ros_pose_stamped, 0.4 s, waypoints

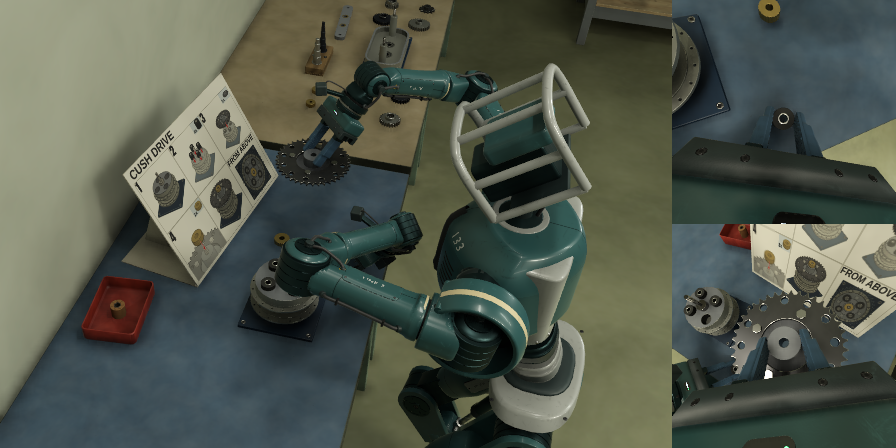R 499 -194 1070, 43 45 -78, 73 -68 1, 43. L 354 -87 895, 53 -22 -82, -40 -92 -1, 29. Base. Camera 5 1147 2168, 23 -70 -67, -94 -35 5
right_pose: {position: {x: 0.4993, y: -0.1939, z: 1.0698}, orientation: {x: -0.866, y: -0.376, z: -0.303, w: 0.127}}
right_gripper: {position: 0.0432}
left_pose: {position: {x: 0.3537, y: -0.0870, z: 0.8953}, orientation: {x: 0.933, y: -0.195, z: 0.296, w: 0.058}}
left_gripper: {position: 0.0288}
base: {forward: 0.0000, left: 0.0000, turn_left: 0.000}

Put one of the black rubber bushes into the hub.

right_pose: {position: {x: 0.4982, y: -0.1942, z: 1.0731}, orientation: {x: -0.865, y: -0.376, z: -0.306, w: 0.128}}
right_gripper: {position: 0.0332}
left_pose: {position: {x: 0.3547, y: -0.0837, z: 0.9179}, orientation: {x: 0.936, y: -0.181, z: 0.299, w: 0.053}}
left_gripper: {position: 0.0000}
base: {forward: -0.0001, left: 0.0000, turn_left: 0.000}
